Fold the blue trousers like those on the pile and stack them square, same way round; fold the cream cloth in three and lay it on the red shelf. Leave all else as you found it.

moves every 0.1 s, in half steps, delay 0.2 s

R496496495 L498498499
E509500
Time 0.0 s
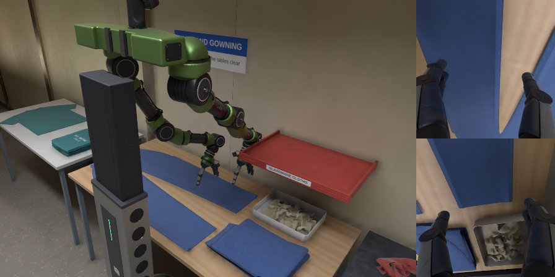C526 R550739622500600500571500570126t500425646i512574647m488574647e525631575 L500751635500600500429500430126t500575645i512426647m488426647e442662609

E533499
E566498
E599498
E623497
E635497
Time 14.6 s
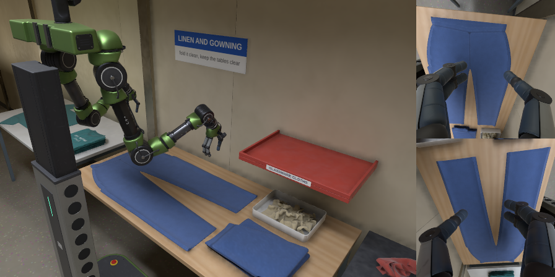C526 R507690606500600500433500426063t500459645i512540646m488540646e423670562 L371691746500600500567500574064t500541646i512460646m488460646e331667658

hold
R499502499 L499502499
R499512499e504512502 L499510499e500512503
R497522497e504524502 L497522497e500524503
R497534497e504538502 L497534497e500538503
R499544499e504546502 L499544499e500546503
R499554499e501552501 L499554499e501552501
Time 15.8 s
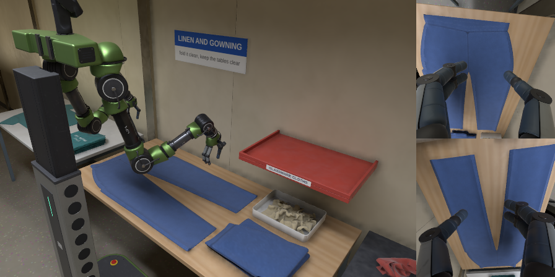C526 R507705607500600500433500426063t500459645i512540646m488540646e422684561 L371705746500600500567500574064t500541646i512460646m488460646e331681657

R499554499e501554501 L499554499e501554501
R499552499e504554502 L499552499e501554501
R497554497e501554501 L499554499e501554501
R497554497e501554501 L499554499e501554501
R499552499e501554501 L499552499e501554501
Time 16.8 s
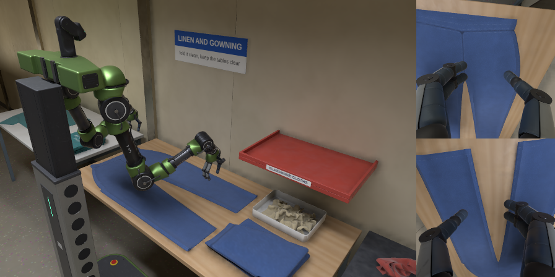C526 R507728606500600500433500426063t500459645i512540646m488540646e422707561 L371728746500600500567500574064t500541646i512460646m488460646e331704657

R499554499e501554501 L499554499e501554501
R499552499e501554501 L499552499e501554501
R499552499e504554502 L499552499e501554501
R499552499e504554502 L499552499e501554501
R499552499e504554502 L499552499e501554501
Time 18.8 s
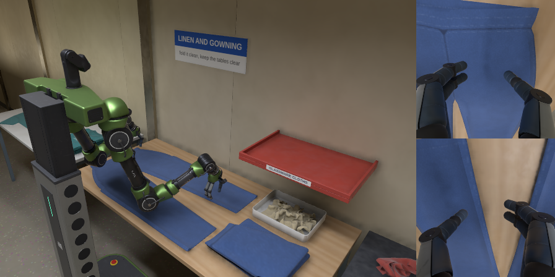C526 R513758609500600500433500426063t500459645i512540646m488540646e428734564 L372758749500600500567500574064t500541646i512460646m488460646e332732660

R584516534 L522516531
R587516535 L524516532
R589518536 L524518532
R589518536 L524516532
R589518536 L524518532
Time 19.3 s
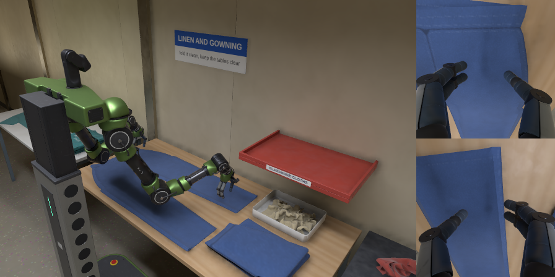C526 R531762616499600500434499425063t500459645i512540646m488540646e443728570 L377762756500600500567500574064t500541646i512460646m488460646e335729665

R587518535 L524518532
R587520535 L524522532
R584522534 L524522532
R576530531 L523530528
R562536528 L519536524
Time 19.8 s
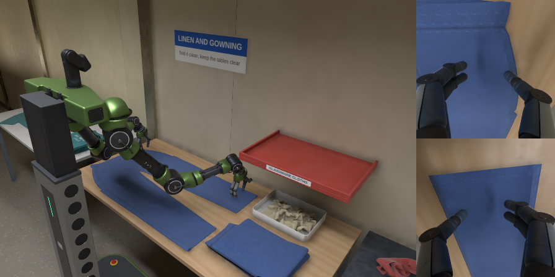C526 R550766624499600500434499425063t500459645i512540646m488540646e459715577 L383766763500600500567501574064t500541646i512460646m488460646e338726671

R543538518 L513540515
R526534511 L509534510
R512522505 L504522504
hold
hold
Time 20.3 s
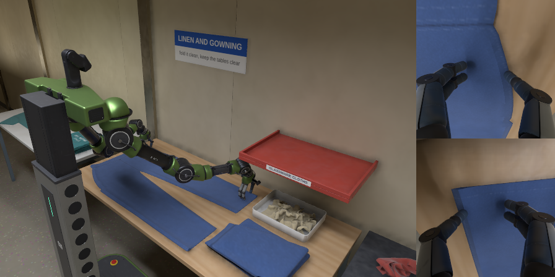C526 R559774628499600500434499425063t500459645i512540646m488540646e469704581 L386773766500600500567501574064t500541646i512460646m488460646e340723674

hold
hold
R499500499 L499502499
R499502499 L499504499
R497504500 L499506499
R497504500 L499506499
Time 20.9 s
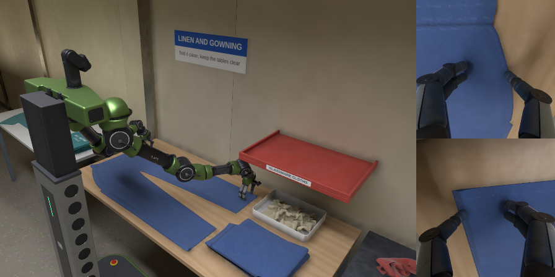C526 R560775628500600500434500425063t500459645i512540646m488540646e469704581 L386774766500600500567500574064t500541646i512460646m488460646e340724674

R497506500 L499506499
R499506499 L499506499
R497506497 L499506499
R496506498 L499508499
L499508499
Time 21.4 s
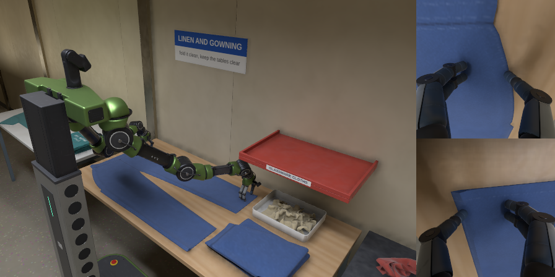C526 R560776628500600500433500425064t500459645i512540646m488540646e470703582 L386776766500600500567500574064t500541646i512460646m488460646e340724674

hold
L499506499
hold
R496506498 Lm500500501
Ri500499501 Li500500501
Rm500499501 L499504499
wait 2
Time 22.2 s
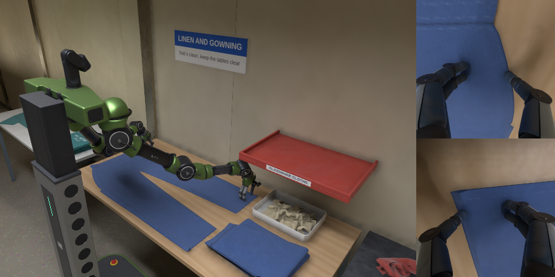C526 R560776628500600500433500425064t500459645i512540647m488540647e470702582 L386776766499600500567501574064t500541646i512460647m488460647e340723674

hold
Rt500505500i500495500m500495500 Lt500495500i500505500m500505500
R496506496 L496506496
R495506494t500505500 L495504494t500495500
R492506494t500505500i500495500m500495500 L495504494t500495500i500505500m500505500
R492506494t500505500i500495500m500495500 L495504494t500495500i500505500m500505500
R492506494t500505500i500495500m500495500 L495506494t500495500i500505500m500505500
